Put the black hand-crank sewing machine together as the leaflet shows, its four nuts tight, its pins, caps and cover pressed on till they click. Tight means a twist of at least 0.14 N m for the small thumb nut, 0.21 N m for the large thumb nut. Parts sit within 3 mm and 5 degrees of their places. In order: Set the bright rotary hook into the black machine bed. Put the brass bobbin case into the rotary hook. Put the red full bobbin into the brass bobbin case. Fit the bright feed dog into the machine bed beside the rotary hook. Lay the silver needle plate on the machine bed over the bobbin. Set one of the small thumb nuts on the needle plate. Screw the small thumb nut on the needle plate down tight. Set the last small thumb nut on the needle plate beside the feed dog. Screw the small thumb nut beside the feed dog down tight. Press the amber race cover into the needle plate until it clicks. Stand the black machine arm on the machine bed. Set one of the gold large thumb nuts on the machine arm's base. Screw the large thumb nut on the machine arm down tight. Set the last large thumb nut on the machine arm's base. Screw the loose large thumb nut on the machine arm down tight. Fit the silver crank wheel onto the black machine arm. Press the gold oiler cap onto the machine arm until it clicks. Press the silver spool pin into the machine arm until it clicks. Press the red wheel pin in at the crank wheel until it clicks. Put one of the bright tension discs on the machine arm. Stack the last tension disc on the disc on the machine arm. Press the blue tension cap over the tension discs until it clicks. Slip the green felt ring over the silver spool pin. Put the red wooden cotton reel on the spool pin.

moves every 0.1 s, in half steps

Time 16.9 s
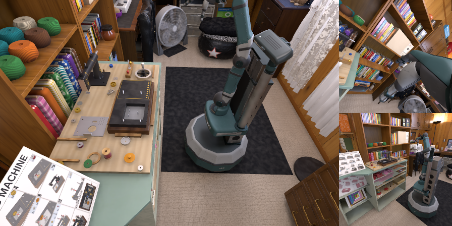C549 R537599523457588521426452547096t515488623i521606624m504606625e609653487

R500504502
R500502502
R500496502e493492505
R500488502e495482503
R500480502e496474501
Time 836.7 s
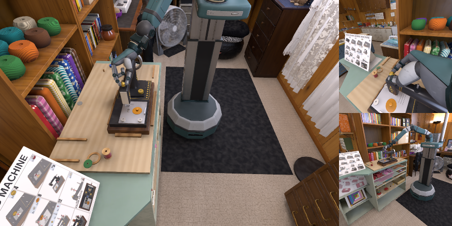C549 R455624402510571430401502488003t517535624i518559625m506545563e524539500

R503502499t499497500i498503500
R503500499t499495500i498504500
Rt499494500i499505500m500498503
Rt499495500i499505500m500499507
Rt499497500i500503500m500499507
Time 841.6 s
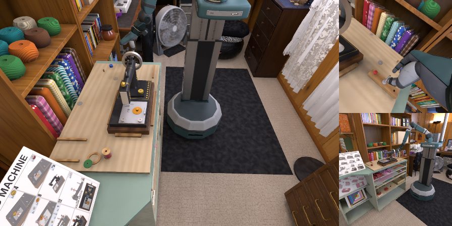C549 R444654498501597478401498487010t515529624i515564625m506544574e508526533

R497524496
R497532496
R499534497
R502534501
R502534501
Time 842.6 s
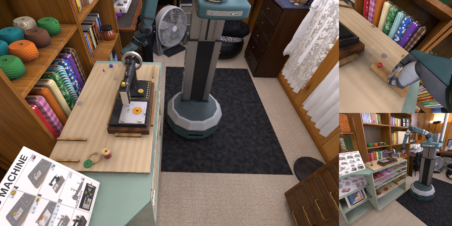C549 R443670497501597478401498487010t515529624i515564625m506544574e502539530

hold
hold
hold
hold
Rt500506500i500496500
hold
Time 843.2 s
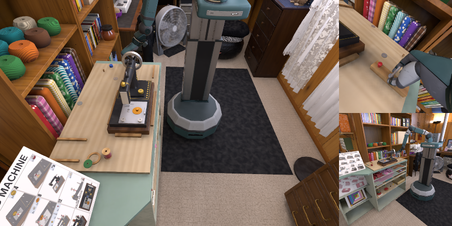C549 R443670497501597478401498487009t515530625i515563625m506544574e502539530

Ri500495500
Rt500505500i501495500
Rt500501500i500498500
Rt500505499i501495499m500500499
Rt500501500i500499500m500500501
Rt500506498i501494498m500500499
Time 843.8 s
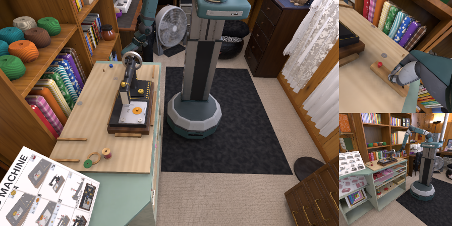C549 R443670497501597478401498487000t516537624i516556625m506544574e502539530

Rt501511496i502490496m500500497
Rt501515494i502486494
Rt501513495i502487495m500500497
Rm500500497
Rm500500497
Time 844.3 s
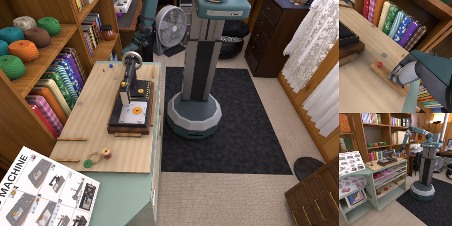C549 R443670497501597478401498487000t515539623i516555625m506544571e502539530

Rm500500497
Rm500500497
hold
Rm500500497
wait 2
Rm500501498
R502496501
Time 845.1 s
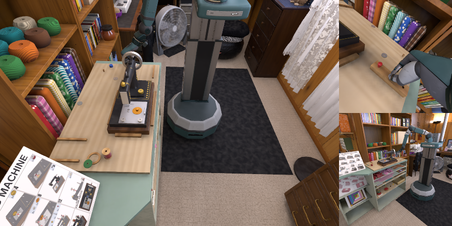C549 R443670497501597478401498487000t515539623i516555625m507544565e502539530

R502488501
R503478499
R503472499
R503460499
R502446501
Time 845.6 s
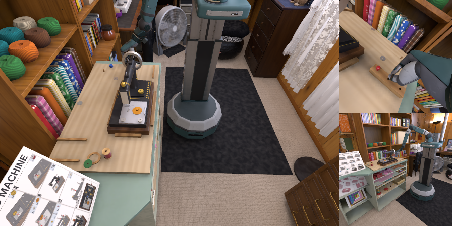C549 R443664497501597478401498487000t515539623i516555625m507545563e504534531

R502428501
R502412501
R504400497
R505394489501498498500
R507396475501496498500
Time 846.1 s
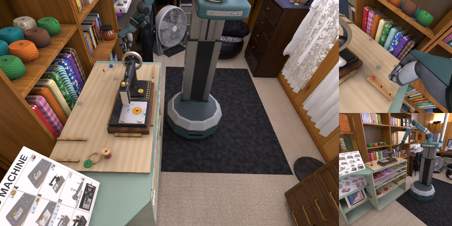C549 R443640497501597478401498487000t515539623i516555625m507545563e514516535

R512404457500492500500
R515418436500488500500
R520436416500484500500
R524450403500482500500
R526456397500480500500
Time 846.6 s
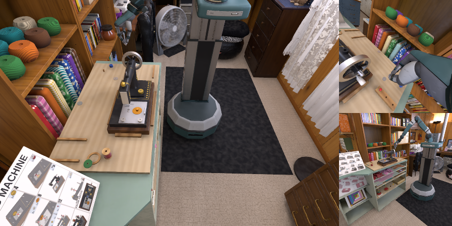C549 R447621482503597478403498477000t515539623i516555625m507545563e526507533

R526460397500482500500
R526462397500482500500
R527466396500482500500
R526474397500484500500
R522492415498488499500
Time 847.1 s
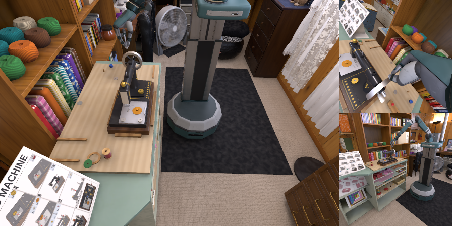C549 R453610454507598479408498460000t515539623i516555625m507545563e529509525

R517522446498492499500
R509542476
R504542491
R503528499
hold
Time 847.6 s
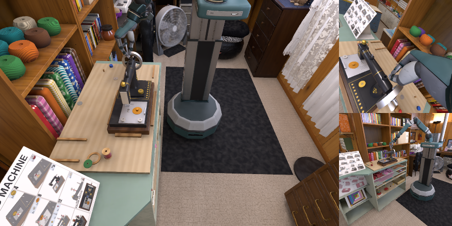C549 R455617446508597479410498457000t515539623i516555625m507545563e527514519

R504504502499500502500
R502500501
hold
hold
hold
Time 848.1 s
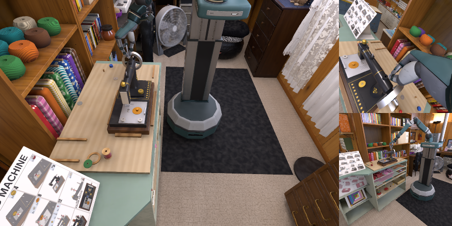C549 R455618446508597479410498456000t515539623i516555625m507545563e527514519

hold
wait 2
Rt502512496m500500499
hold
hold
R505502494
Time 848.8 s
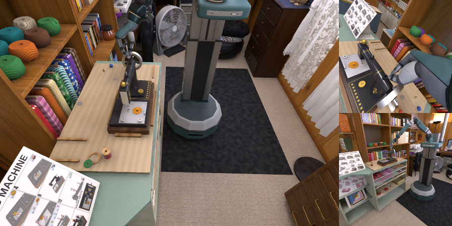C549 R455618446508597479410498456000t516539624i516555625m507545563e527514519

R509502486498500499500
R509504485
R508506488498500499500
hold
hold
